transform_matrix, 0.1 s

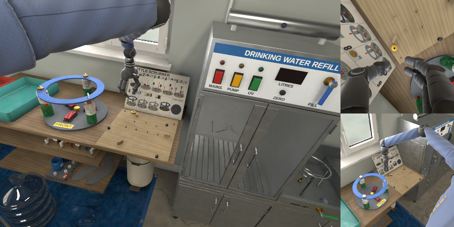R 903 -415 164, -1 1 -100, -67 75 1, 36, tips 0 -30 177, 15 28 178, -15 28 178. Base. Camera -155 -596 760, 82 -8 -57, -1 -99 11
matrix: -0.746 -0.666 -0.010 0.903 -0.666 0.746 0.006 -0.415 0.004 0.011 -1.000 0.164; gripper: 0.036; thumb: 0.000 -0.030 0.177; index: 0.015 0.028 0.178; middle: -0.015 0.028 0.178
base: 0.000 0.000 0.000

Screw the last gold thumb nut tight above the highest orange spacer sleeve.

matrix: -0.642 -0.767 -0.009 0.897 -0.767 0.642 0.001 -0.433 0.005 0.008 -1.000 0.117; middle: -0.015 0.029 0.178
